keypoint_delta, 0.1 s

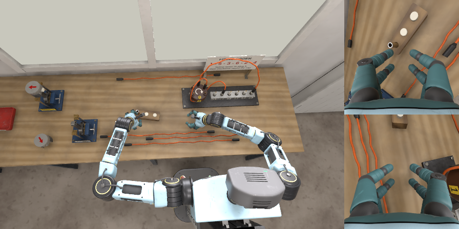R 136 1210 365, -55 80 25, 19 -17 97, 32, tips 19 -24 131, 19 24 131, -19 24 131, -19 -24 131. L -197 1180 360, 9 91 41, 47 32 -82, 31, tips 19 24 131, 19 -24 131, -19 -24 131, -19 24 131. Base. Camera 1306, 2 95 31, 100 -2 0

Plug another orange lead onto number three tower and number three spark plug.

R496505485538521479528528473t500500500i500500500m500500500r500500500 L446506495489506466507518468i500500500m500500500r500500500 B500500500
